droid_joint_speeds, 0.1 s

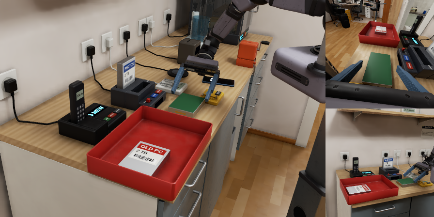R joints -19 76 70 50 74 -149, 366 322 50, -59 58 -57, 70 71 0, 128. Torso joints 906. Camera -683 869 589, 82 -34 -46, -35 -93 6

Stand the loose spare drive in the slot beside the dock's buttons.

[-0.07, 0.25, -0.17, 0.07, -0.08, -0.04, 0.00, 0.000]
